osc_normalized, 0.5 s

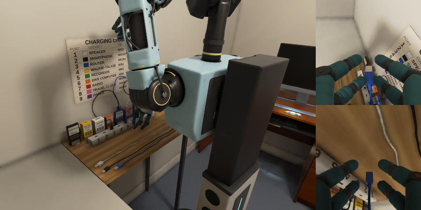R 381 60 69, 15 38 -91, -93 36 0, 27, tips 19 -22 131, 19 22 131, -19 22 131, -19 -22 131. L 391 143 512, 28 73 -62, 96 -19 20, 17, tips 18 17 131, 19 -17 131, -19 -11 130, -19 16 131. Base. Camera -322 557 579, 68 -60 -42, -65 -76 5

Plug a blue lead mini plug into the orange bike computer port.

[-0.003, 0.008, -0.001, 0.001, 0.002, -0.014, 0.51, 0.000, 0.000, 0.000, 0.000, 0.000, 0.000, 0.000, -0.069, -0.006, 0.000, 0.069, -0.006, 0.000, 0.000, 0.000, 0.000, 0.000, 0.000, 0.69, 0.000, 0.000, 0.000, 0.000, 0.000, 0.000, 0.000, 0.000, 0.000, 0.000, 0.000, 0.000, 0.000, 0.000, 0.000]
